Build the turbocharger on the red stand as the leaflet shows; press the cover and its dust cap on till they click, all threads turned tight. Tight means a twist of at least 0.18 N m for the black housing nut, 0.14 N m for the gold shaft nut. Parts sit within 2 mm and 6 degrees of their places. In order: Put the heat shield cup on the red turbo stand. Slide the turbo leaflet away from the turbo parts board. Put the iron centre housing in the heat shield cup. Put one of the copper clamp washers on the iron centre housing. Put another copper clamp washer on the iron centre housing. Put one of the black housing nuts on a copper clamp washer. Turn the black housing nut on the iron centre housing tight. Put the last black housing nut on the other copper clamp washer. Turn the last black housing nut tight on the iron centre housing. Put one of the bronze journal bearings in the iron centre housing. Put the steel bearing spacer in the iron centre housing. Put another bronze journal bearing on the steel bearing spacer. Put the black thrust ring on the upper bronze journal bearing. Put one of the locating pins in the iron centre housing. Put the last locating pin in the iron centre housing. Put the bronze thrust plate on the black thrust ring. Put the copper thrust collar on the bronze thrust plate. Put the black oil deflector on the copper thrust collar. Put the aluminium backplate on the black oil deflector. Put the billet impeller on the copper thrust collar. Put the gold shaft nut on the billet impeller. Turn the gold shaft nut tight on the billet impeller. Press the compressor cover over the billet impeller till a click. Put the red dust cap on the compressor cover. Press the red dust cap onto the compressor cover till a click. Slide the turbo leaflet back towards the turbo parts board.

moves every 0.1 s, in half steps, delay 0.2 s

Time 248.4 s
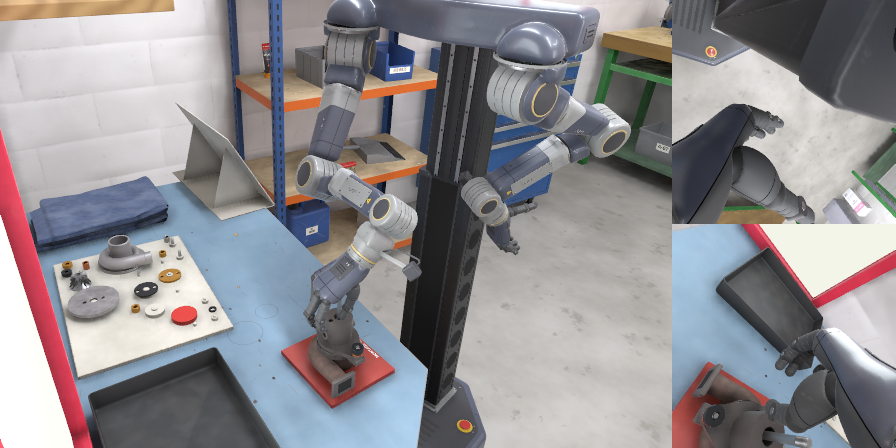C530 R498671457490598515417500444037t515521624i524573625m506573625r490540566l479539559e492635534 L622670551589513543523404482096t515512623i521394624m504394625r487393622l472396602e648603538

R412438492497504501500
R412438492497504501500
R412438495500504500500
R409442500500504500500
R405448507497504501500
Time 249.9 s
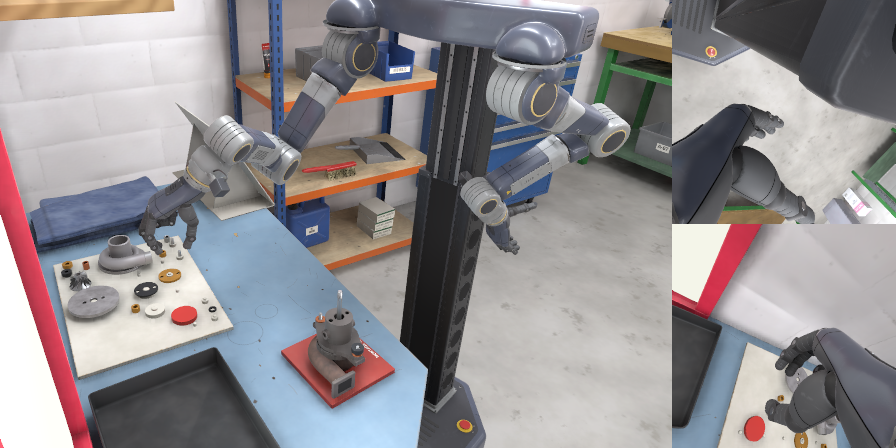C530 R420644477495600504403496477037t515521624i524573625m506573625r490540566l479539559e468630548 L622670551589513543523404482096t515512623i521394624m504394625r487393622l472396602e648603538

R410498559491520499500
R408498558491520499500
R408498558493522500500
R410498559493522500500
R410498559493520500500
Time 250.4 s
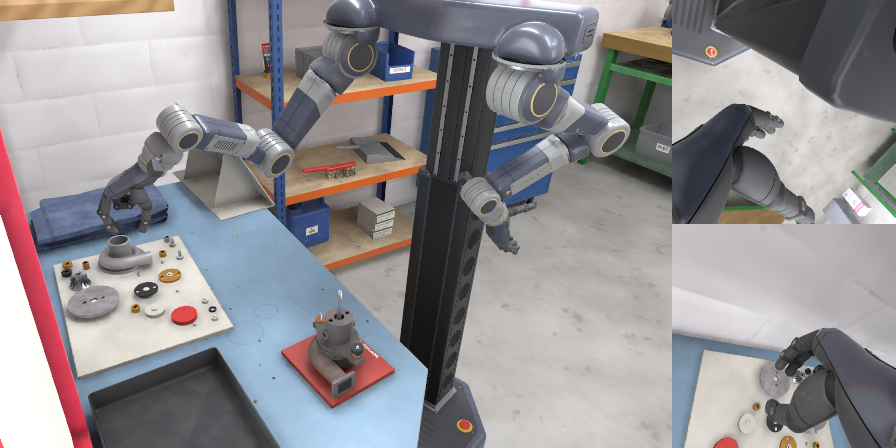C530 R394644493497600498400497497037t515521624i524573625m506573625r490540566l479539559e463628553 L622670551589513543523404482096t515512623i521394624m504394625r487393622l472396602e648603538

R410498559491520499500e468474516
R410498559491522499500
R411496561493522500500
R419496566493520500500
R427498578493518500500
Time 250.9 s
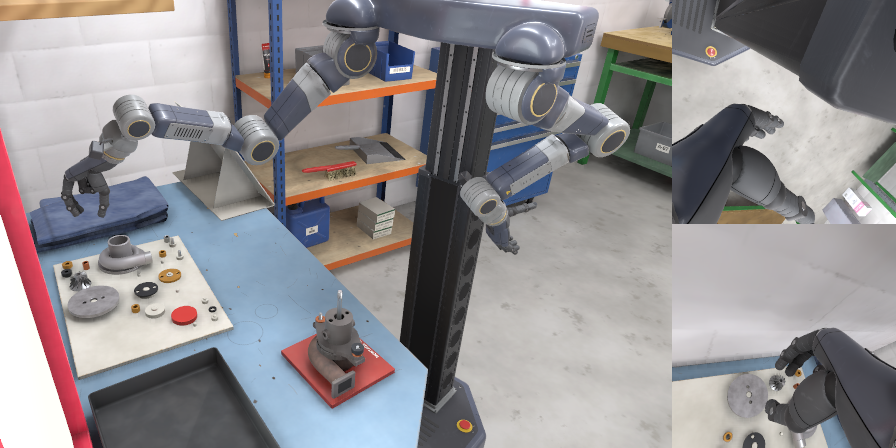C530 R368644509497600491402499517037t515521624i524573625m506573625r490540566l479539559e454620556 L621670551589513543523404482096t515512623i521394624m504394625r487393622l472396602e648603538

R440498587495514501500
R455498597497508501500
R468496602499504502500
R476498604499504502500
R478498605499504502500
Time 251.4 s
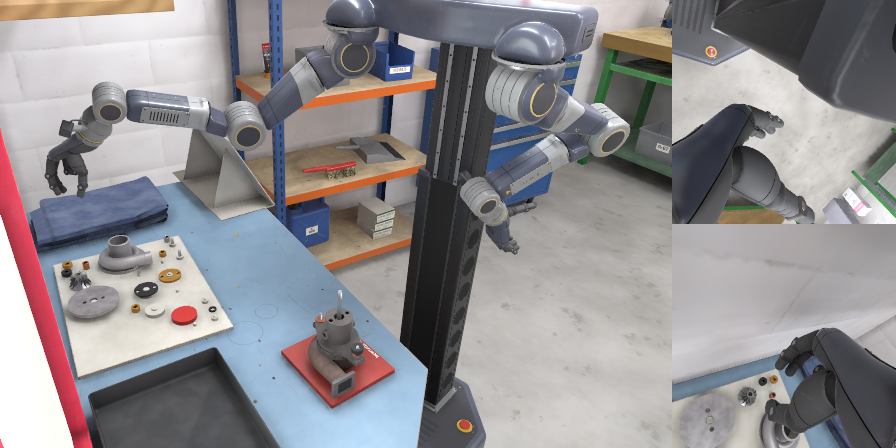C530 R352644534496599487404500528037t515521624i524573625m506573625r490540566l479539559e449616564 L621670551589513543523404482096t515512623i521394624m504394625r487393622l472396602e648603538

R478498605499504502500e495496548
R481496596
R485496577498502499500
R491498551
R500498521
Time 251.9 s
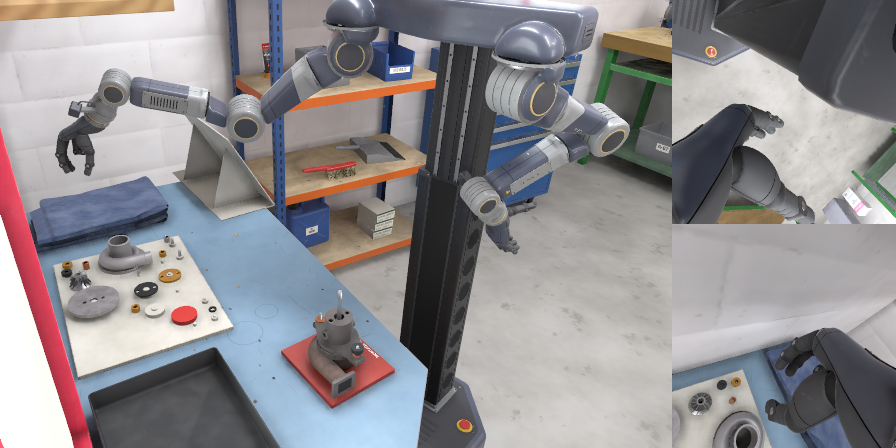C530 R346644560496599486405500531037t515521624i524573625m506573625r490540566l479539559e448615575 L621670551589513543523404482096t515512623i521394624m504394625r487393622l472396602e648603538

hold
hold
hold
R502498501
B500499501
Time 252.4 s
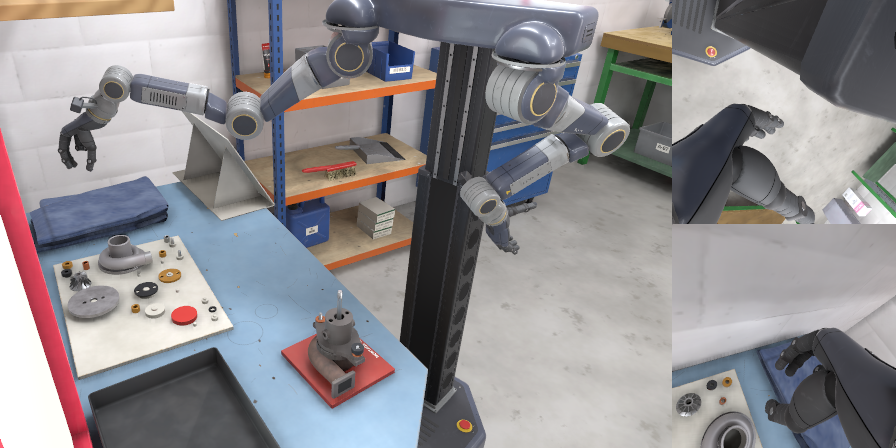C530 R345644563496599486405500531037t515521624i524573625m506573625r490540566l479539559e448614576 L622670551589513543523404482096t515512623i521394624m504394625r487393622l472396602e648603538

B496493507
B489483517
B483470529
R500500512 B478460539
B474453546
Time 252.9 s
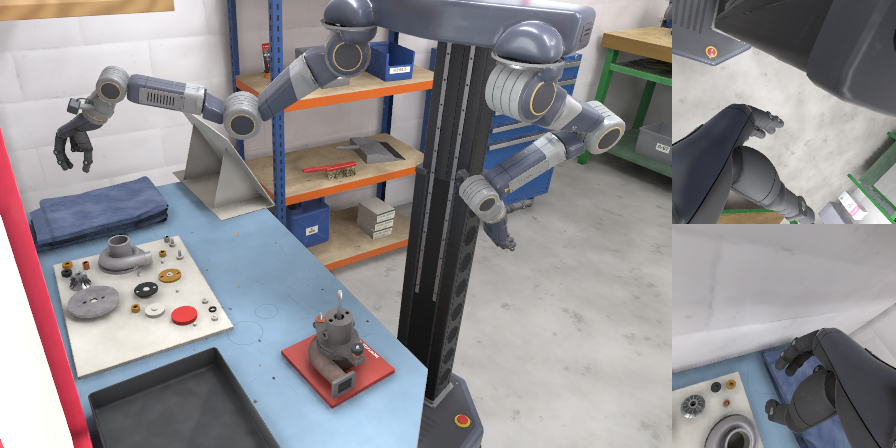C530 R343644558496599486404500526037t515521624i524573625m506573625r490540566l479539559e444614578 L620670560587514548524405483096t515512623i521394624m504394625r487393622l472396602e646603550

B471449549
B472449549
B475453545
B478461539
B483470530
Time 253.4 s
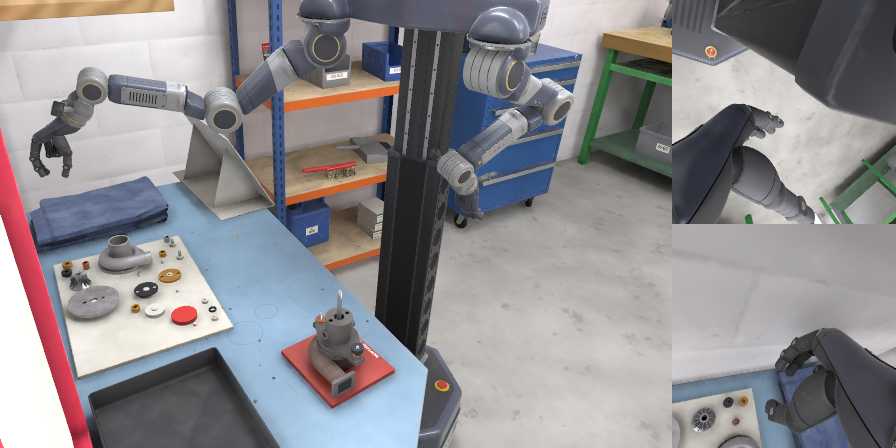C530 R333644549499599485400500509037t515521624i524573625m506573625r490540566l479539559e429614585 L604670601577514562527404488096t515512623i521394624m504394625r487393622l472396602e634603594

B490482519
B496493507
hold
hold
hold
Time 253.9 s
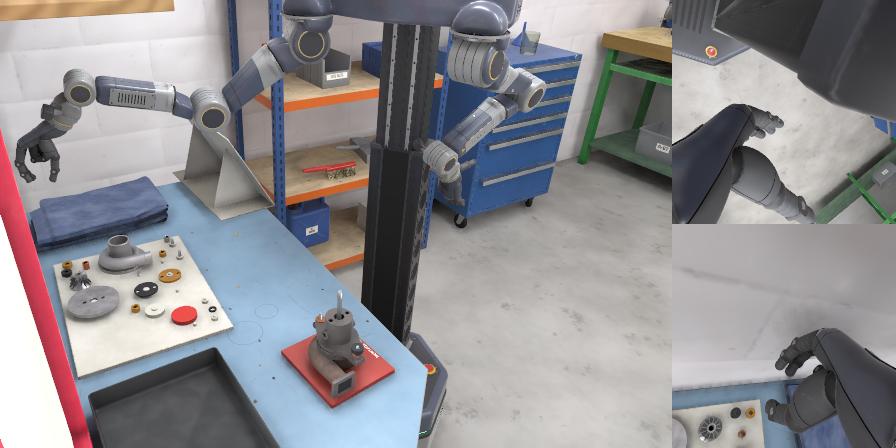C530 R330644544500599485400500502037t515521624i524573625m506573625r490540566l479539559e424615586 L598670613573514567527404489096t515512623i521394624m504394625r487393622l472396602e628603608

hold
hold
hold
hold
hold
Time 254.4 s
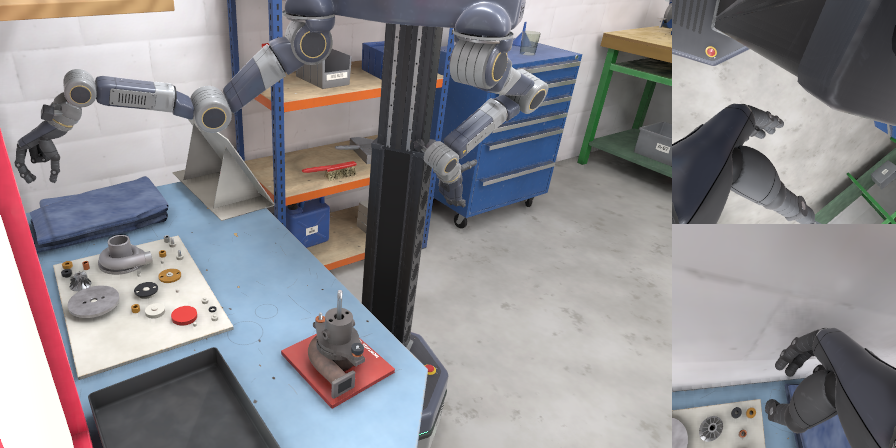C530 R330644544500599485400500502037t515521624i524573625m506573625r490540566l479539559e424614586 L598670613573513567527404489096t515512623i521394624m504394625r487393622l472396602e628603608

hold
hold
R501504501e500506500 L501508501e500508500
R501516501e500518500 L501518501e500518500
R501528501e500530500 L501528501e500530500
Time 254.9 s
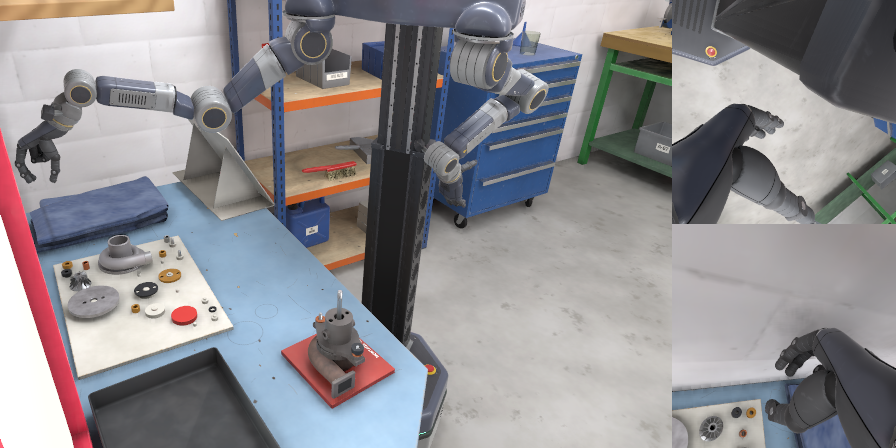C530 R330645544500599485400500502037t515521624i524573625m506573625r490540566l479539559e424615586 L598671612573513567527404489096t515512623i521394624m504394625r487393622l472396602e628604608

R503536500e500538500 L503538500e500538500
R503544500e501544501 L503548500e499544499
R504548502e503546500 L503554500e497548500
R504546502e503544500 L503550500e497546500
R503538500e500540500 L501540501e500540500
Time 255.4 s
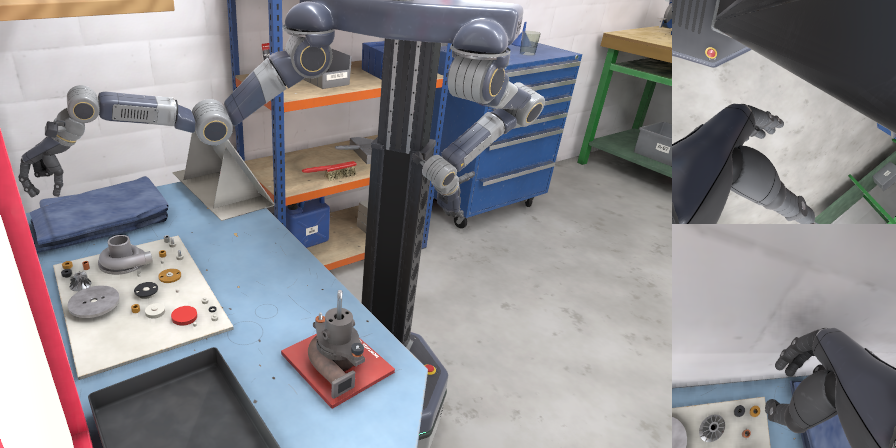C530 R330657544500599485400500502037t515521624i524573625m506573625r490540566l479539559e425625586 L598683612573513567527404489096t515512623i521394624m504394625r487393622l472396602e627615608

R503536500e500538500 L501538501e500538500
R501532501e500538500 L503536500e500536500
R501534501e500538500 L503538500e500538500
R503538500e500540500 L503540500e500540500
R503538500e500542500 L503542500e500540500
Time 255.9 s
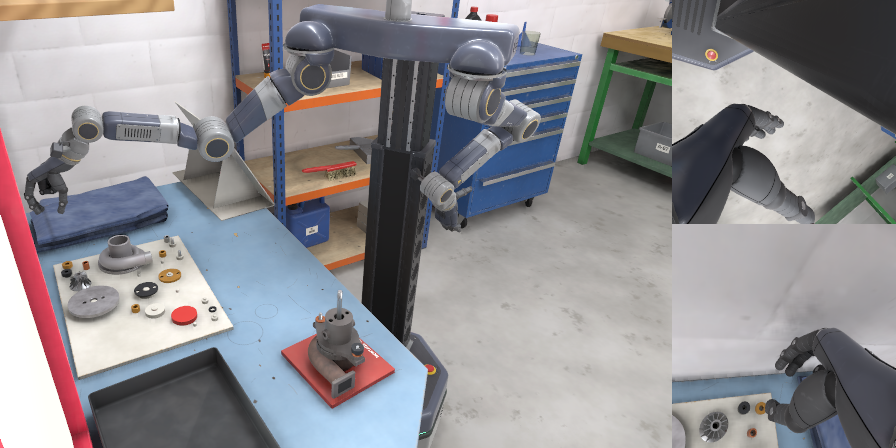C530 R330668544500599485400500502037t515521624i524573625m506573625r490540566l479539559e425636586 L598694612573513567527404489096t515512623i521394624m504394625r487393622l472396602e627626608

R503538500e500542500 L503540500e500540500
R503538500e500542500 L501542501e500540500
R503536500e500540500 L501540501e501540499
R504536502e500540500 L503538500e501540499
R503536503e500540500 L503538500e500538500
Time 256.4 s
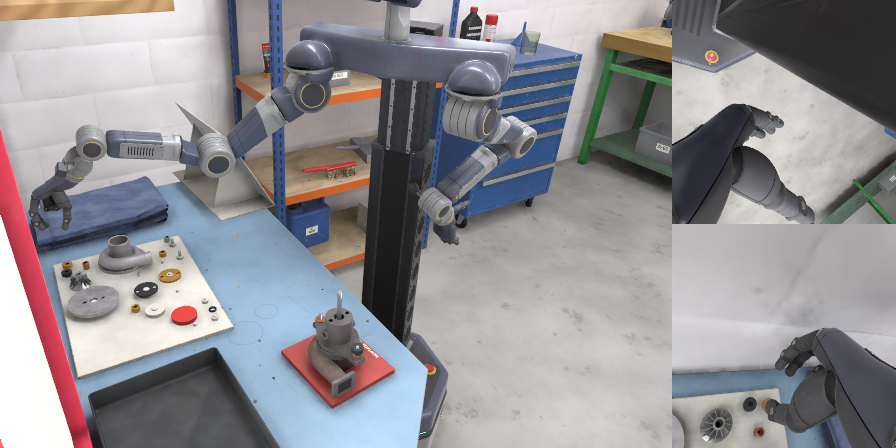C530 R330679544500599485400500502037t515521624i524573625m506573625r490540566l479539559e425648586 L598705612573513567527404489096t515512623i521394624m504394625r487393622l472396602e627638607

R501536501e500538500 L503540500e500538500
R503532500e499536501 L501536501e500536500
R503524500e497534500 L501528501e501532501
R501514501e497526500 L503518500e503522503
hold
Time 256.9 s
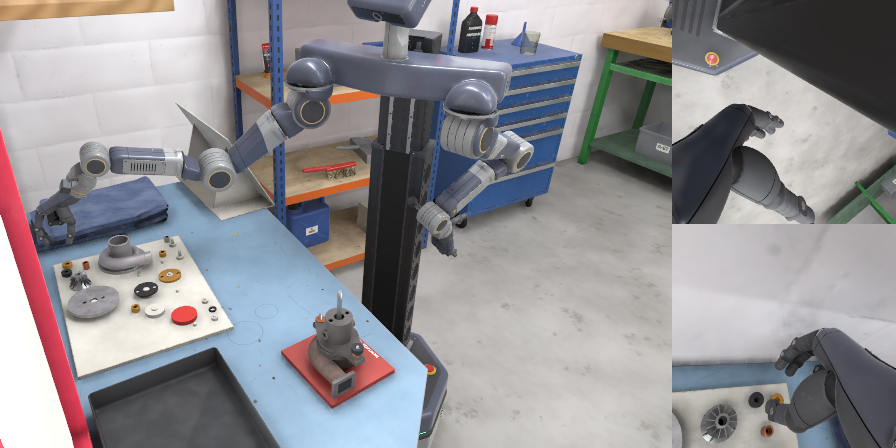C530 R330689544500599485400500502037t515521624i524573625m506573625r490540566l479539559e424658586 L598715612573513567527404489096t515512623i521394624m504394625r487393622l472396602e627648608

hold
hold
hold
hold
R504526502500492500500
R504552502500486500500
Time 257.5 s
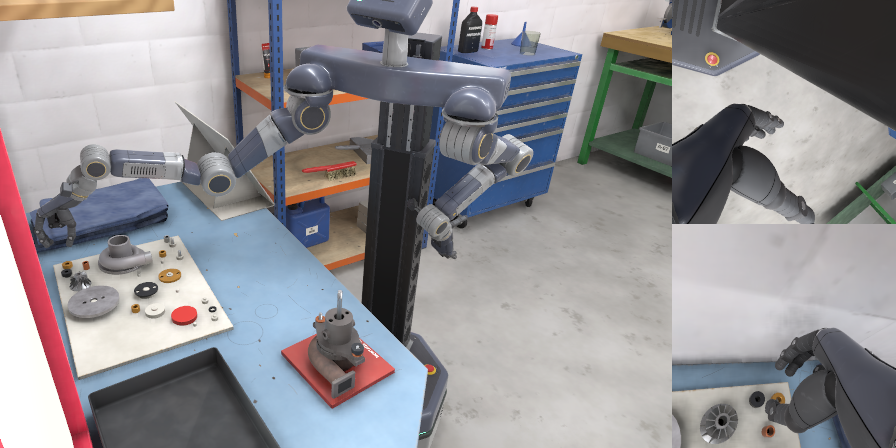C530 R330689544500599485400500502037t515521624i524573625m506573625r490540566l479539559e424660586 L598716612573514567527404489096t515512623i521394624m504394625r487393622l472396602e628649608

R503556503500484500500
R503546503499486501500 L501500501
R503526503
hold
hold
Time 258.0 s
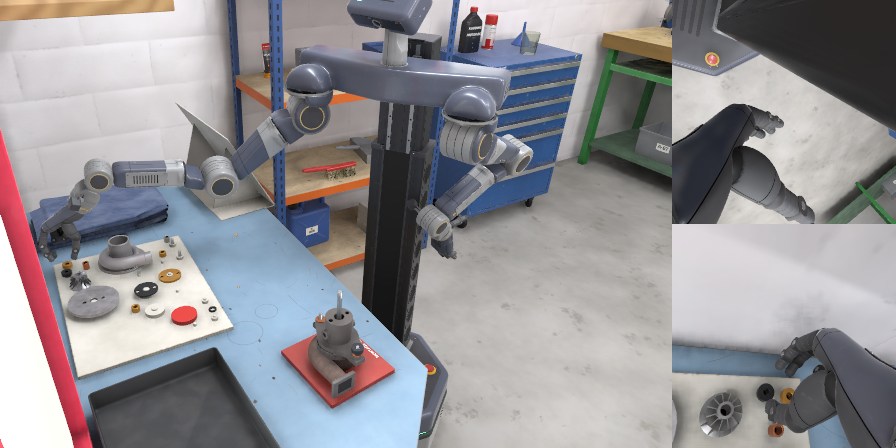C530 R331702544502599485400500491037t515521624i524573625m506573625r490540566l479539559e426663588 L598716612573513567527404489096t515512623i521394624m504394625r487393622l472396602e628649608

hold
hold
R503496500
R506496500
hold
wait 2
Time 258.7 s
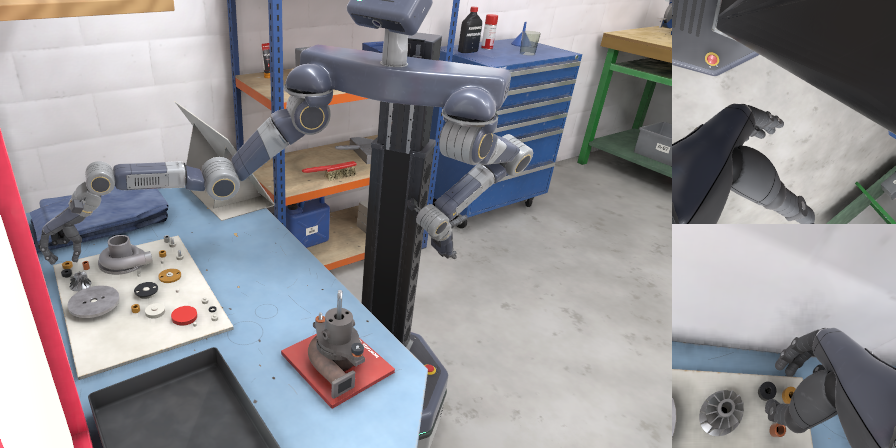C530 R331702544502599485400500491037t515521624i524573625m506573625r490540566l479539559e427664588 L598716612573513567527404489096t515512623i521394624m504394625r487393622l472396602e628649608

R500512500t500502500i500499500m500499500
R499528499501498501500t500510499i500495499m500496499r500500498l500500499
R499532499t500503500i500498500m500499500r500500499l500499500
R499528499t501511498i499494499m500495499r500500498l500500498
R500520500t500496501i500502501m500501501r500500501l500500501
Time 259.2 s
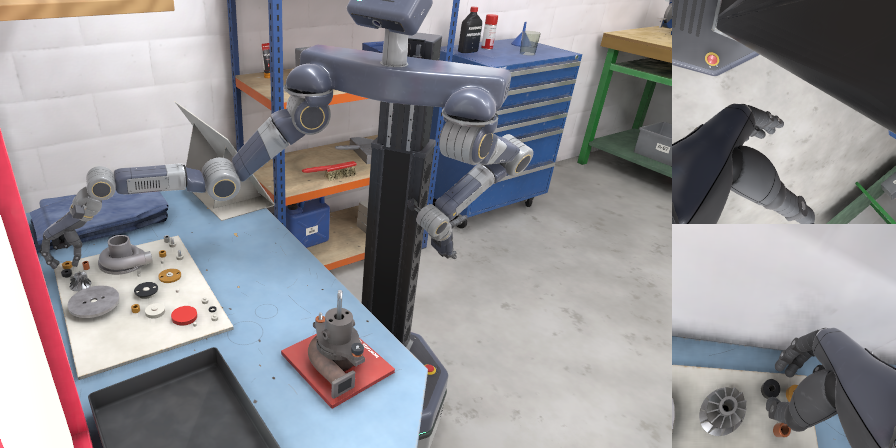C530 R330707544501599486401500490028t515527624i524569625m506571624r490540565l479539559e427664587 L598716612573513567527404489096t515512623i521394624m504394625r487393622l472396602e628649608

R500514500
R500508500t499493501
R501504499
hold
R503498500
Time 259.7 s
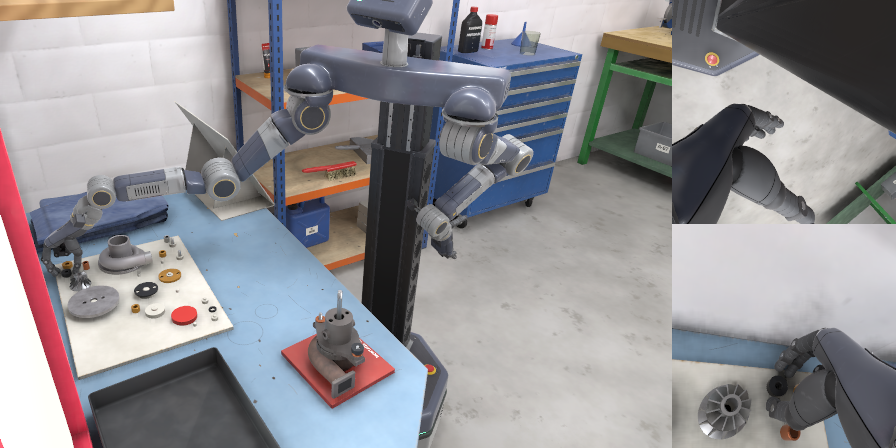C530 R330711544501599485401500490033t515523624i524571626m506571625r490540566l479539560e427663587 L598716612573513567527404489096t515512623i521394624m504394625r487393622l472396602e628649608

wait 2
Rt500505500i500494500m500495500
hold
Ri500493499m500495500
Rt500504500i500493499m500495500
Ri500494500m500495500
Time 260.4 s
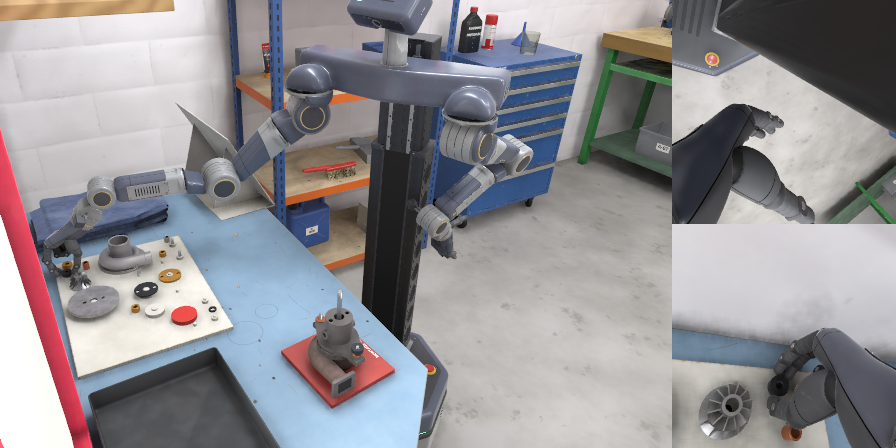C530 R330711544501599486401500490024t515527624i524565626m506567625r490540566l479539560e427664587 L598716612573513567527404489096t515512623i521394624m504394625r487393622l472396602e628649608

Rt500499500i500501500m500495500
Rm500497500
Rt501506499i499497499m500498499l500500499
Rt501512497i499493499m500497498r500500497l501500497
Rt500509498i500495499m500499498
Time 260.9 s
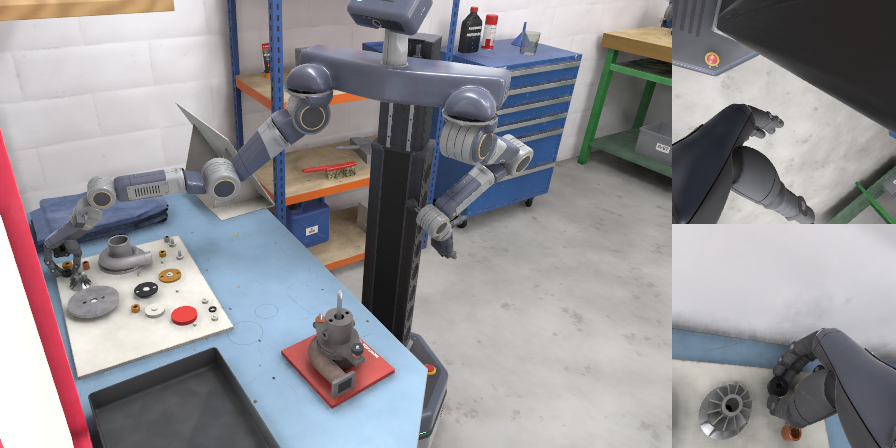C530 R330711544501599485401500490021t515526624i524563625m506562626r490540566l478539560e427664587 L598716612573513567527404489096t515512623i521394624m504394625r487393622l472396602e628649608

R503492500m500498499r500500497
R503482500t501508499i499496499m500496499r500500497l501500497
R501464501t501509498i499495499
R501444501t502510498m500495498r500500497
R503438500t501511497i499493498m500494498r500500497l500500498
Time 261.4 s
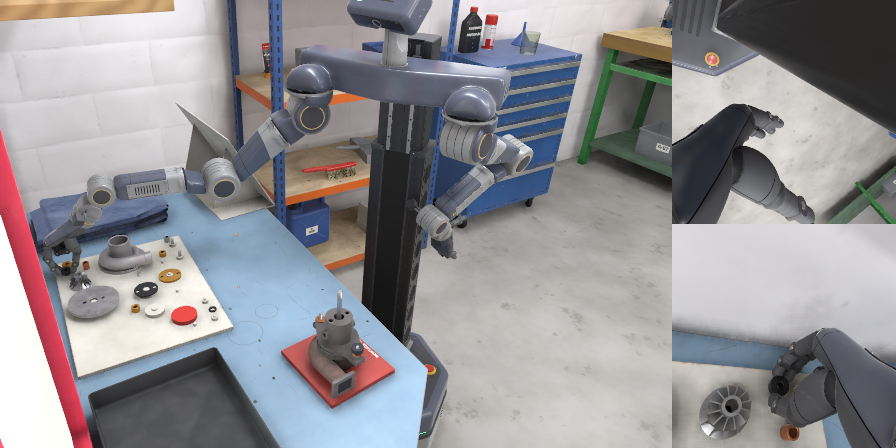C530 R330708544501599486401500490019t515529624i524562626m506563625r490540561l479539555e427663587 L598716612573513567527404489096t515512623i521394624m504394625r487393622l472396602e628649608

R504446502l500500498
R501462501t501512497r500501497l500501498
R501482501
Rt502512497l500501499
Ri499493498m499494498r499501499l500501499
